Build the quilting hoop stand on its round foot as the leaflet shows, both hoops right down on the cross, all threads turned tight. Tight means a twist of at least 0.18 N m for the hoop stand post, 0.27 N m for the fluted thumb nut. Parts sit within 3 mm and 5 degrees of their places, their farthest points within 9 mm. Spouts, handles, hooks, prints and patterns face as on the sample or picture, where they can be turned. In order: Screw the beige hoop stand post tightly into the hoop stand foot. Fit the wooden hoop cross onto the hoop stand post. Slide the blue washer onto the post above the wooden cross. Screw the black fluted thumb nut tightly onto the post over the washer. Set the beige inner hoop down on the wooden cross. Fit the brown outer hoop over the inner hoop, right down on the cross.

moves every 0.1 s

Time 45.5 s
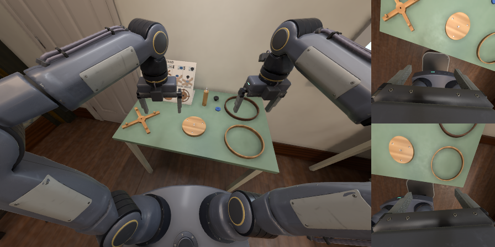C552 R561585332500600500600500502110e578535256 L479585331500600500600500503110e432533268

R500499499 L500499499
R500497499 L500497499
R499492498e500492500 L499492499e500492500
R499484498e500483499 L499484498e499483499
R499476499e500477500 L499477498e499477499
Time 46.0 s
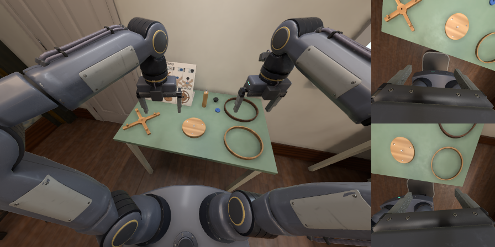C552 R561584332500600500600500502110e578535256 L479585331500600500600500503110e432533268

R500473499e500478501 L500473499e501478500
R500473499e500478501 L500473500e501478501
R500476499e500479500 L500476499e500479501
R499478499e500479500 L499478498e500479500
R499479499e500479500 L499479498e500478499
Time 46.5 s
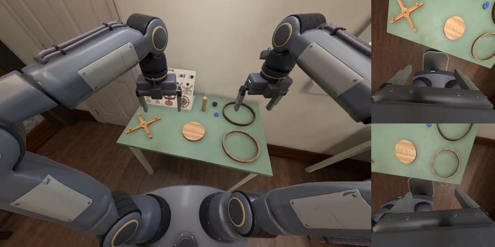C552 R561583332500600500600500502110e578537257 L479583331500600500600500503110e432535268

R500479498e500479500 L500479498e500479500
R500478499e500479500 L500479499e500479501
R500478499e500478500 L500479499e500478500
R499483499e500478499 L499483499e499478499
R499490498e500484499 L499489499e499484499
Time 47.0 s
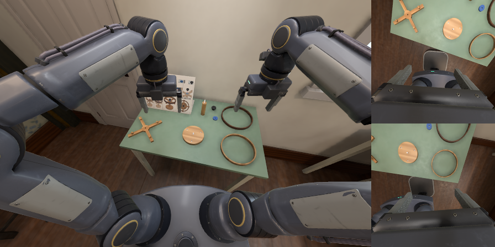C552 R561584332500600500600500502110e578536257 L479585331500600500600500503110e432534268

hold
hold
R500498499 L500499498
hold
hold
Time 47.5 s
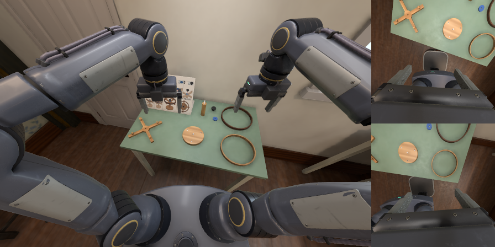C552 R561585332500600500600500502110e578535256 L479585331500600500600500503110e432533268

B504500499
B516499497
B532497495
B546496493
B553495492
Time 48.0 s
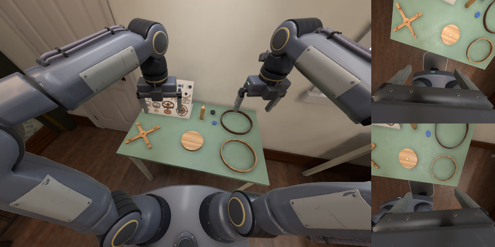C552 R561584332500600500600500502110e578535254 L479585331500600500600500503110e432533266

L500500502 B554495491
B545496493
B533498494
B518499497
hold
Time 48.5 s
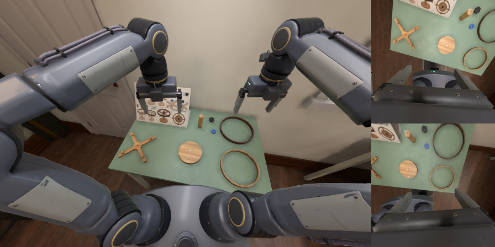C552 R561585331500600500600500502110e578535254 L479585330500600500600500503110e432533267

hold
hold
hold
hold
hold
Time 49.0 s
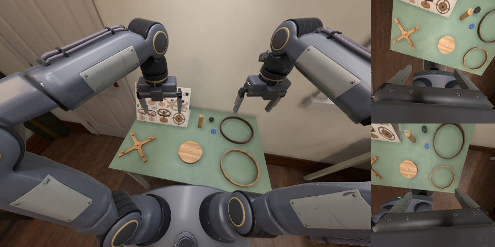C552 R561585332500600500600500502110e578535256 L479585331500600500600500503110e432533268

hold
R497503502500498500460 L495503500
R494509508500495500460 L489508503500501500500
R490517517500490500460 L479516506500502500500
R486525525500485500460 L470523509500503500500
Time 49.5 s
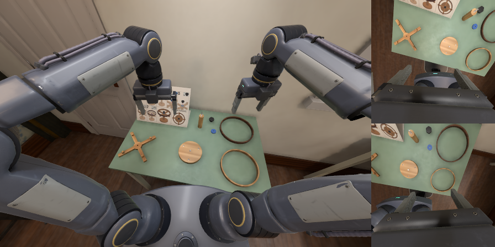C552 R558590337500600499599500513083e578536261 L473590333500600500600500500110e431534268

R482531531500481500467 L463528511500504500500
R479536536501478500500 L458532513500505500500
R478538538501477500500 L455535514500505500500
R478538538501477500500 L454535514501505500500
R479537537501477500500 L456534514501504500500
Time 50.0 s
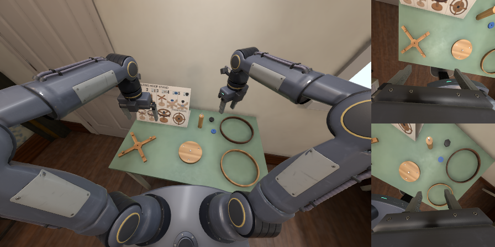C552 R548607355500600499588500547057e577540283 L453606340500600500600500493110e427535267

R479537537501477500500 L456534514500504500500
R479537538500478500500 L457534514500505500500
R479538538500478500500 L456534514501505500500
R479537538501478500500 L461530512501504500500
R479538537501477500500 L466526510500503501500
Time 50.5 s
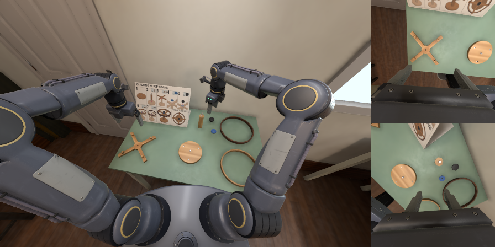C552 R536630377500600499559500581057e572552307 L428625348501600500599499484110e425537274

R480538536501477500500 L476518507500502501500
R481538535501478501500 L485511504501502500500
R484532529501481501500 L494503501501501500500
R488527522501485500500 L499500499
R493519513501490500500
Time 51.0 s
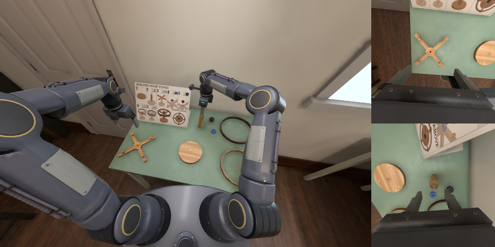C552 R528646392500600499530501596057e564569324 L423630350500600500598500482110e424538278

R498512505501495500500
R501505501
hold
R500499499500500500500
hold
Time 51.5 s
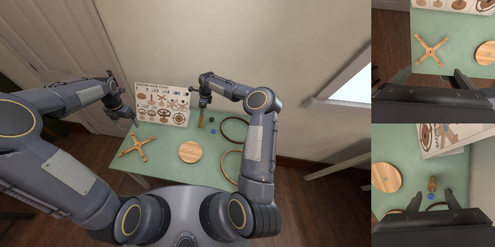C552 R527650394500600500525500597057e563572326 L423630350500600500598500482110e424538278

hold
hold
R501499498
L501498498
R501499498
hold
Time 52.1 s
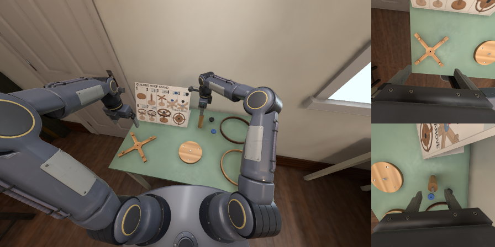C552 R527650393500600500525500597057e563571326 L423629350500600500598500482110e424538278

hold
R501504499500499500500
R501510498
R501519498500497500500
R500525498500496500492
R500529498500497500500e503515508
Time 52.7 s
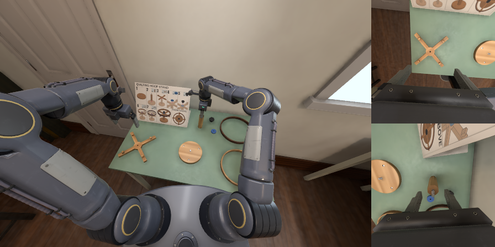C552 R527657393500600500521500598057e563574328 L423629350500600500598500482110e424538278

R500527499
R501521499
R500513498
R500506499
hold
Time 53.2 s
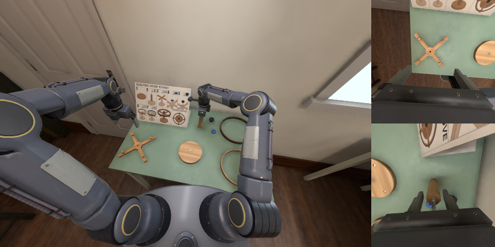C552 R527667393500600500520500598049e564579330 L423630350500600500598500482110e424538278

hold
R500499499500500500460
R500499499500500500460
R500499499500500500460
R501499499500500500460
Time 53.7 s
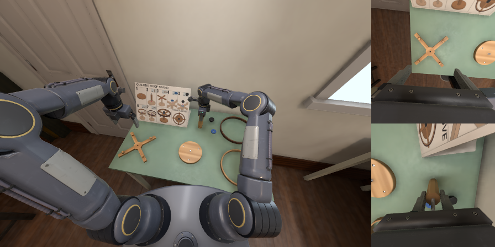C552 R527667393500600500520500598034e564579330 L423630350500600500598500482110e424538278

hold
hold
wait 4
R500495499
R500491498501498500500
R499488496501491500500
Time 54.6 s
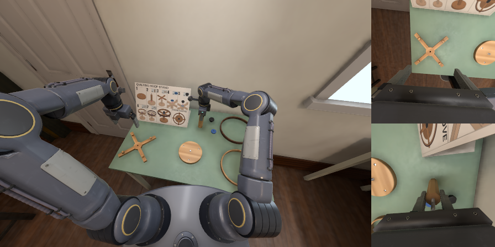C552 R527665392500600500518500598034e564578329 L423630350500600500598500482110e424538278

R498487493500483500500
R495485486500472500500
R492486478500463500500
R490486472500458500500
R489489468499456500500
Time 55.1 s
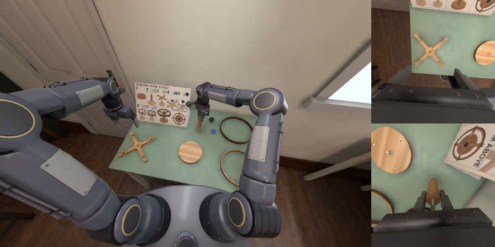C552 R523658383500600500459500591034e568572325 L423630350500600500598500482110e424538278

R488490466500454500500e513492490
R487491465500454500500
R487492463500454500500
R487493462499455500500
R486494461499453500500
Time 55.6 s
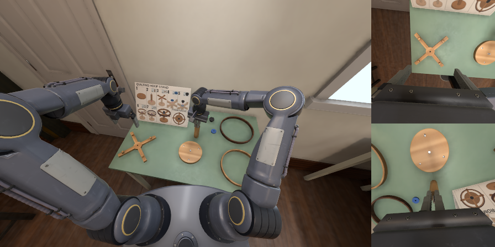C552 R517654366500600500407500537008e574566320 L423629350500600500598500482110e424538278

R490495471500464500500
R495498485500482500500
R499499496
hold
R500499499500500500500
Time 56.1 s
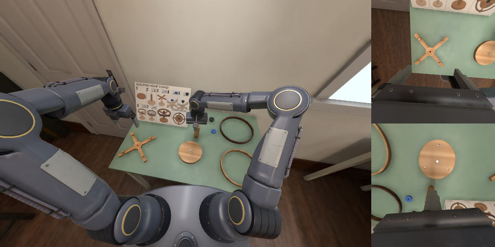C552 R514653358500600500400500506000e575565318 L423629350500600500598500482110e424538278

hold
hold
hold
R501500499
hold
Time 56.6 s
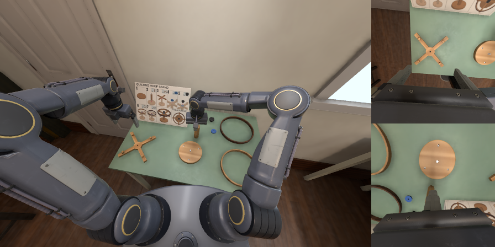C552 R514653358500600500400500505000e575565318 L423629350500600500598500482110e424538278

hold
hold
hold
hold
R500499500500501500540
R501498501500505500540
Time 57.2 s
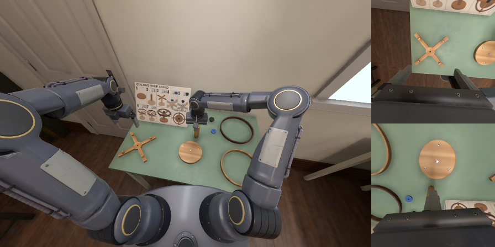C552 R514653359500600500400500506000e575565318 L423629350500600500598500482110e424538278

R502497503500510500540
R503494507500520500540
R504492511500530500540
R506490514500539500540
R507490516500545500535
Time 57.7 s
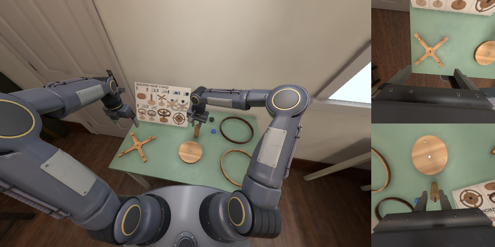C552 R516650363500600500412500547037e573563317 L423629350500600500598500482110e424538278

R506492515501545500500
R506494514501545500500
R504496511500538500500
R503499508500531501500
R502503503500519500500
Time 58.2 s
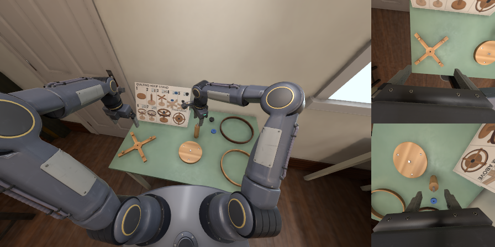C552 R518648370500600500466500594057e569561317 L423629350500600500598500482110e424538278

R502505500500510500500
R500503499
hold
hold
hold
R500505499e502505503
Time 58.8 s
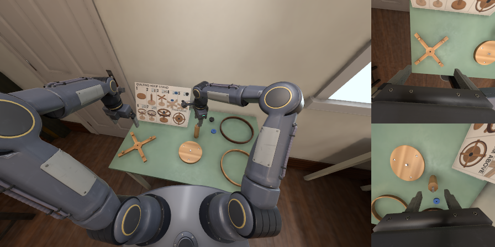C552 R519650371500600500474500597057e568561317 L423629350500600500598500482110e424538278

R500511499e502507505
R500519499e500509508
R500526499501500500492e498511509
R500529499
R501527499
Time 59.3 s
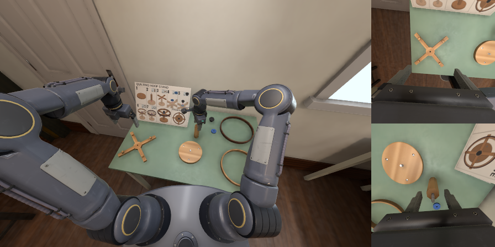C552 R518662371500600500474500597055e568566321 L423629350500600500598500482110e424538278

R501519499
R500513498
R500506499
R500502499
hold
R500499499500500500460
R500499499500500500460
R500500499500500500460
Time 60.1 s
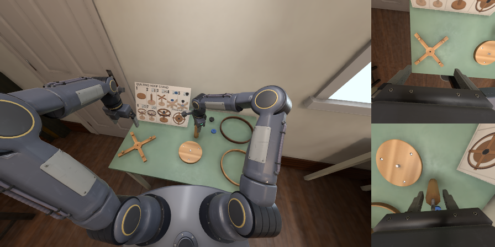C552 R518667371500600500474500597049e567568323 L423629350500600500598500482110e424538278

hold
hold
R501499499500500500462
hold
hold
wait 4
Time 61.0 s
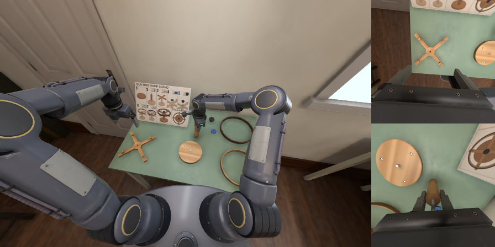C552 R519667371500600500474500597034e567568323 L423629350500600500598500482110e424538278

R500495499500499500500
R500490499500498500500
R500486499500491500500
R500485498500482500500
R499482495500472500500
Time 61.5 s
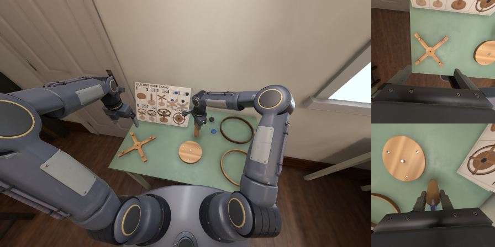C552 R518661370500600500457500590034e568567322 L423629350500600500598500482110e424538278

R497480491500465500500
R496480486500459500500
R495483482500457500500
R493486478500457500500
R491490475500457500500e510499496
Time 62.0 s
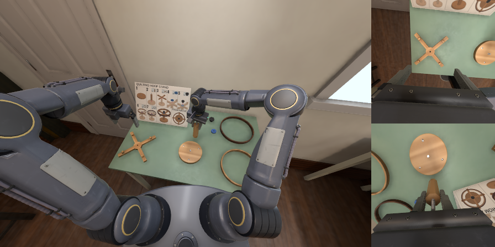C552 R515653362500600500407500536034e573564318 L423629350500600500598500482110e424538278

R490493472500456500500
R490496470500456500500
R489497468500456500500
R489498469500457500500
R490500471499458500500
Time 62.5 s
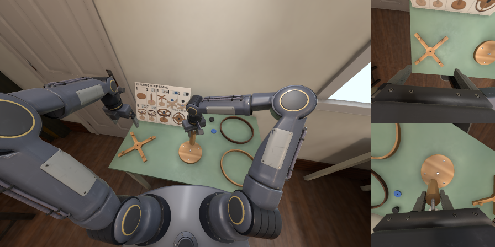C552 R510651346500600501409500458034e576563317 L423629350500600500598500482110e424538278

R492502475499462500500
R495504482500470500500
R497506488500477500500
R498507494500487500500e502509507
R499507497500495500500
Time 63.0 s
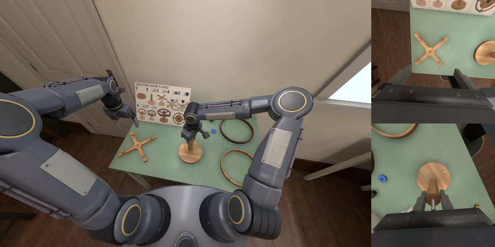C552 R507655340500600500435500424034e577566318 L423629350500600500598500482110e424538278

hold
hold
hold
R500503498
R501508498
R501510498
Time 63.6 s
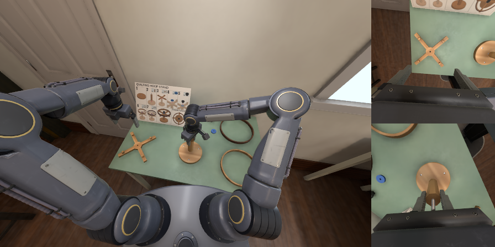C552 R507657339500600500435500424034e577568320 L423629350500600500598500482110e424538278

R500509499
R500508499
R500507499
R501504499
R500502499
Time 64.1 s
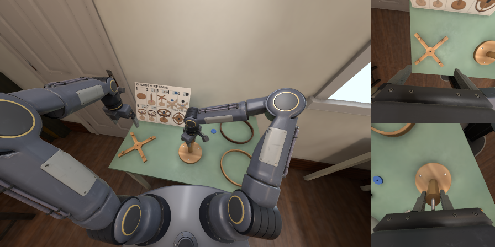C552 R507661339500600500435500424034e576569321 L423629350500600500598500482110e424538278

hold
hold
R500502499500516501500
R500502499500534501500
R500502499500548500500
R500502499500558500500
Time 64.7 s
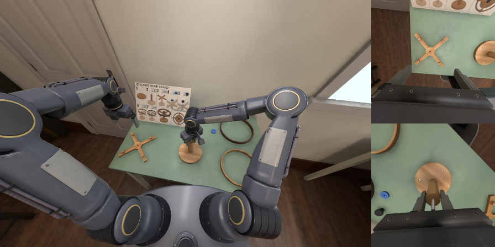C552 R507661339500600500410500456034e574566320 L423629350500600500598500482110e424538278

R500502499500562500500
R500502499500561500500e489489494
R501502499500562500500
R501502499500562500500
R501502499500563500500
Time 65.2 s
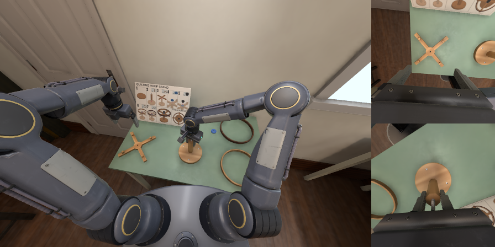C552 R507661339500600500422500562034e568558315 L423629350500600500598500482110e424538278

R501502499500562500500
R501502499500562500500
R501502499500562500500
R501502499500563500500e487491494
R501502498500563500500
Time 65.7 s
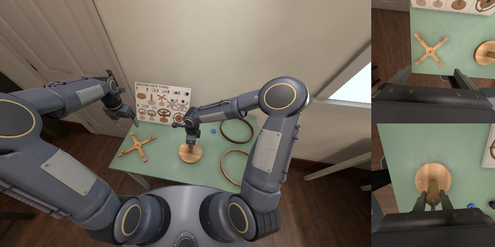C552 R507661340500600500510500599034e561552311 L423629350500600500598500482110e424538278

R501502498500562500500
R501502498500562500500
R501502498500563500500
R501502498500562500500
R501502497500563500500
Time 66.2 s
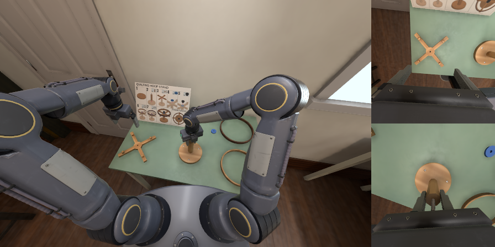C552 R507661340500600500597500524034e552547306 L423629350500600500598500482110e424538278

R501502497500564500500
R500502497500563500500
R500502497500563500500
R500502497500562500500
R500502498500562500500e482497492
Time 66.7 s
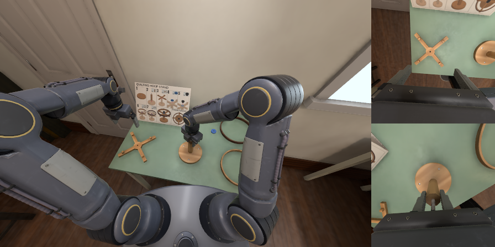C552 R508661340500600500564500423034e542544300 L423629350500600500598500482110e424538278

R500502498500563500500
R500502498500563500500
R499502498500561500500
R499502498500560500511
R499502499500554500500
